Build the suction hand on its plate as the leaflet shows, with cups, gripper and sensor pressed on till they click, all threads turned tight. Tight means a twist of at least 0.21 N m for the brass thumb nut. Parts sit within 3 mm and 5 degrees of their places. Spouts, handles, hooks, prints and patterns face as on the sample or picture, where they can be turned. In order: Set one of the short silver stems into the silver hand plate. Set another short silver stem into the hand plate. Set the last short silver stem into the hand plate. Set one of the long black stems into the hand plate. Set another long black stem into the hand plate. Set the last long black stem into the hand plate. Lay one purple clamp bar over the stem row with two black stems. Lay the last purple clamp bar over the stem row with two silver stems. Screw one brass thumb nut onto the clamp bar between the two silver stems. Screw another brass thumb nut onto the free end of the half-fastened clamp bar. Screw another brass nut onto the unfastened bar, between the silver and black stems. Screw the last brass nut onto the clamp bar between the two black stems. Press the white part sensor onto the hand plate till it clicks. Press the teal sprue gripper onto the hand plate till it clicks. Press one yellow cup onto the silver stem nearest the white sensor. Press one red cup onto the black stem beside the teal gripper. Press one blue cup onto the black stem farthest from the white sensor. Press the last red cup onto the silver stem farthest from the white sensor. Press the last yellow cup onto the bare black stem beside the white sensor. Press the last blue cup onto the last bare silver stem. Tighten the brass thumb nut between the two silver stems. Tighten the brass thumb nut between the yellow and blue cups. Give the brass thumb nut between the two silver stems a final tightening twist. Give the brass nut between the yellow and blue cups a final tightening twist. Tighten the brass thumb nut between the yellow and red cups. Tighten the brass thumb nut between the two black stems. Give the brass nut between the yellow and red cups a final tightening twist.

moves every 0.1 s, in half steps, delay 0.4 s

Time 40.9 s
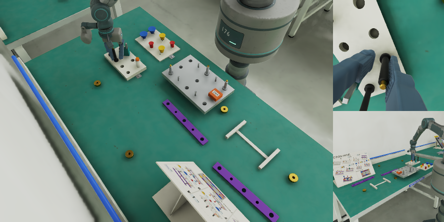C558 R429703451500600500400500501020e502578470

hold
R502486500
R502472500
R506454499
R516442500
R538436496
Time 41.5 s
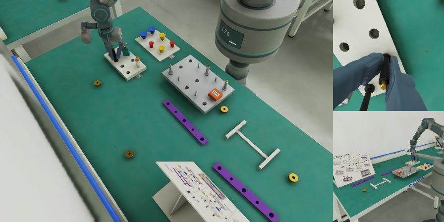C558 R429703451500600500400500501011e502579470

R564440493
R589450489
R605458489
R615468487
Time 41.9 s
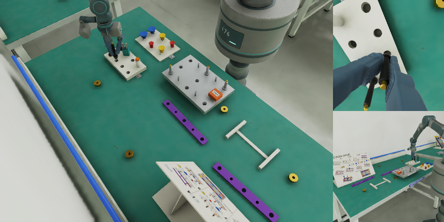C558 R431694451500600500400500501011e504573470

R617474487
R619480486
R619484486
R619488486
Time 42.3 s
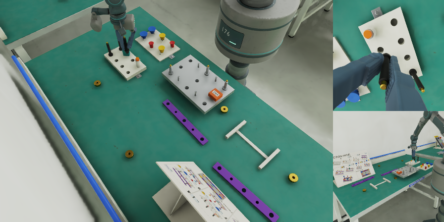C558 R448685449499600500400499501011e514557469

R619492486
R619494486
R621496486
R619498486
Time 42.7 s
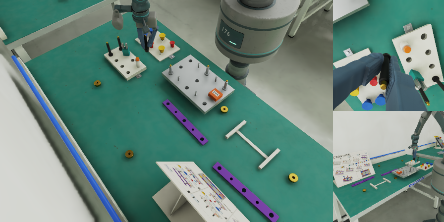C558 R472682446499600500400499501011e526543467

R615500487
R603502489
R586504491
R560506495
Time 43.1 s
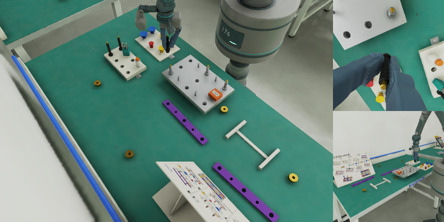C558 R496681443499600500400499501011e538535465

R538506496
R518504499
R508500501
hold
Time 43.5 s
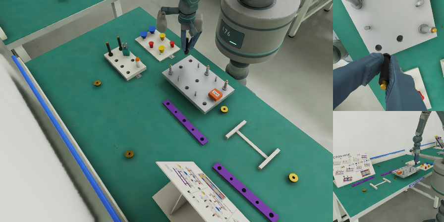C558 R515682441499600500400499501011e547530462

hold
hold
hold
R500498502
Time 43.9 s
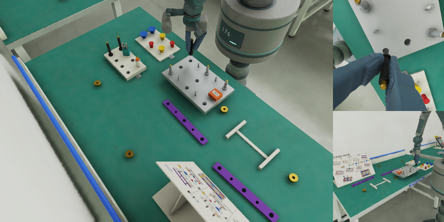C558 R518683440500600500400500501011e548530461

hold
R500498502
R500498502
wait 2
R502506502
R504518501
R505534503
R505544503
R503540504
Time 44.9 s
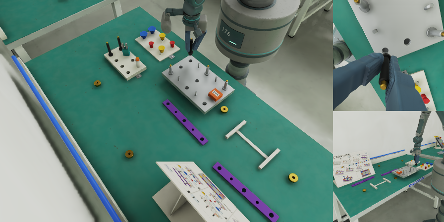C558 R518683440500600500400500501011e548530461

R502528502
R502518502
R502514502
R502514502
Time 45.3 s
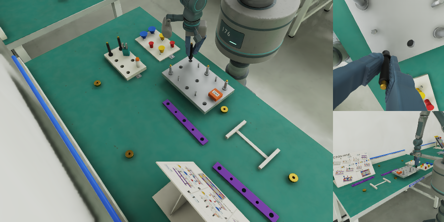C558 R518691441500600500400500501011e543534458

R502512502
R500506500
hold
hold
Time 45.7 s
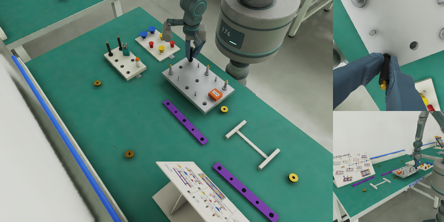C558 R518695441500600500400500501011e539538455

R502498502
hold
hold
hold
R502498500500500500511
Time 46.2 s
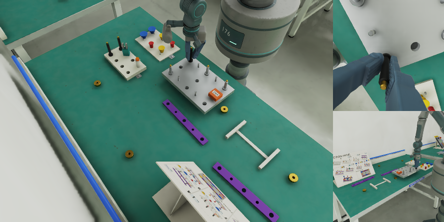C558 R518696441500600500400500501011e538539454

R500500500
R500502500
hold
R500500502
hold
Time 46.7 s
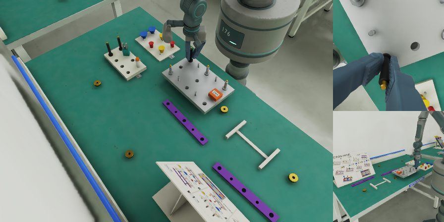C558 R519696441500600500400500501011e538539454

hold
R500496500
R498496500
hold
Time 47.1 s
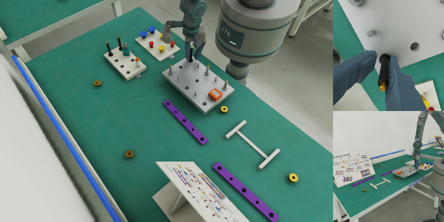C558 R518696441500600500400500501022e538539454

hold
hold
R502488502
R502474502
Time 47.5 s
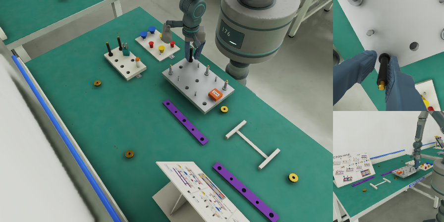C558 R518696441500600500400500501022e538539454

R502452502
R502434500
R502422500
R500420502
R489430506
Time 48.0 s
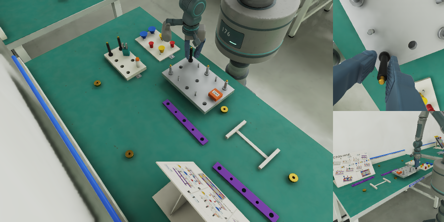C558 R518693441500600500400500501022e539538455

R473442510500498500503
R446458518
R423468527500498500500
R404480534500498500500
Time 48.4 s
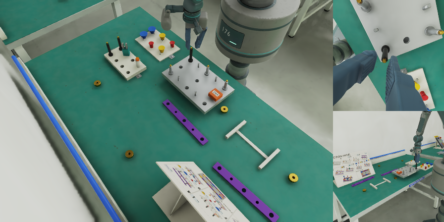C558 R518678441500600500400500501022e550528463

R396490537500496500500
R394498538
R394502538502498502500
R394506538502498502500
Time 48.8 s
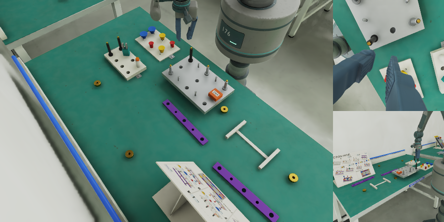C558 R506670445500600500400500500025e552525469

R394510538500496502500
R394514536
R394514536500498502500
R396516536
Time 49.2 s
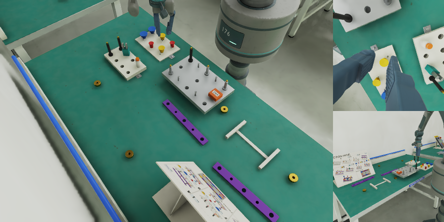C558 R484670453501600500400501498025e541530473

R396518536503498504500
R398520535501496504500
R402522533500496502500
R414522531500498502500
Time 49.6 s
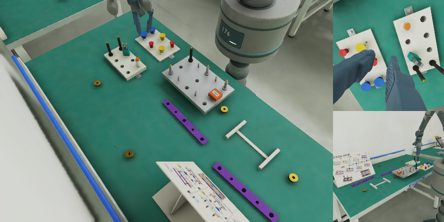C558 R462673460501600499400501496025e528539476

R429520525500498502500
R452514515
R473510508500498502500
R490504503
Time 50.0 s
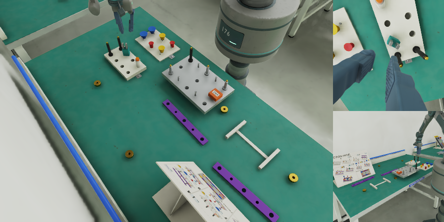C558 R441678468501600500400501494025e516551479

hold
hold
hold
hold
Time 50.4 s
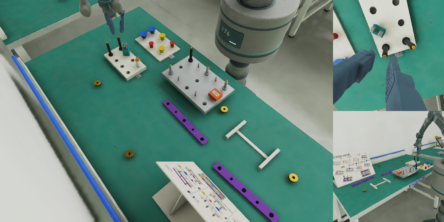C558 R432681471501600500400501492025e509560481

hold
R504496497
hold
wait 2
R504506501
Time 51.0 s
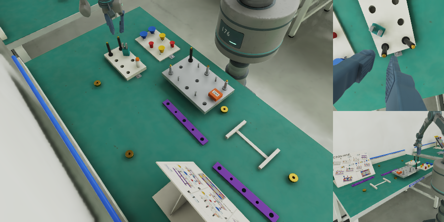C558 R432681471500600500400500492025e509561481

R504516501
R504532501
R504546499
R504560499
R504566499
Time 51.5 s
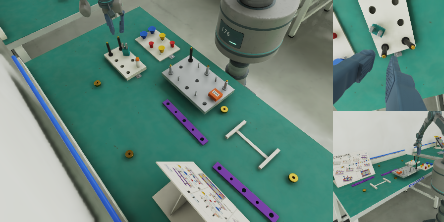C558 R432682471500600500400500492025e509561481

R504560499
R504548499
R506530499
R506518501
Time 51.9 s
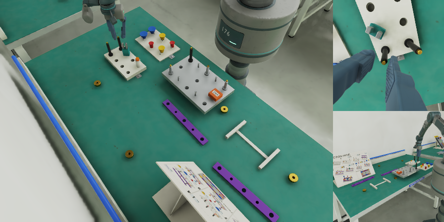C558 R432691471500600500400500492025e506566481

R506506501
hold
hold
R502496500500500502475
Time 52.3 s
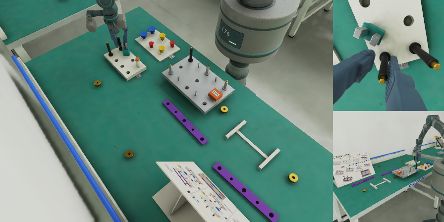C558 R433702471501600500400501492025e503572480

hold
hold
hold
hold
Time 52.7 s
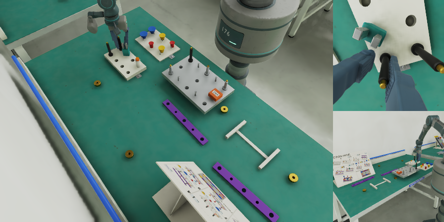C558 R433703471500600500400500492025e502573480

hold
hold
hold
R504486499
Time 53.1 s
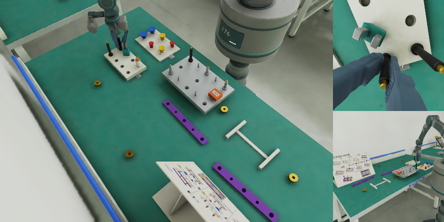C558 R433703471500600500400500492011e502572480

R504474499
R504450499
R506430497
R511410492
R520398485
R534398473
R547404461500500498500
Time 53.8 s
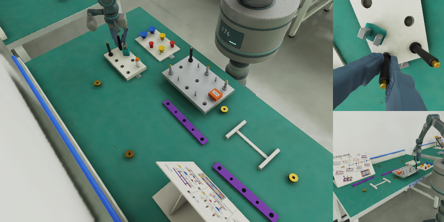C558 R433699471499600500400499492011e504569480

R561420449
R570434439
R581454431
R585468429
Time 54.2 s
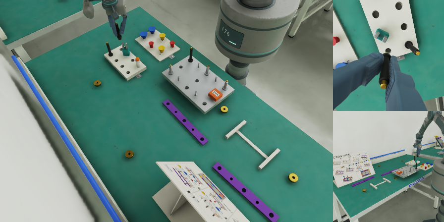C558 R436680468499600500400499492011e512556480

R586482427
R588490426
R588498426
R588506426
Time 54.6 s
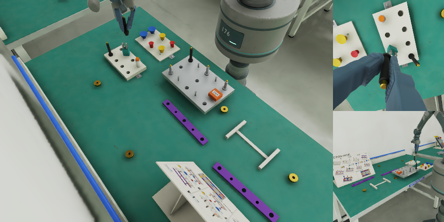C558 R449667456499600500400499493011e524544475

R588512426
R588516426
R586520427
R585524429
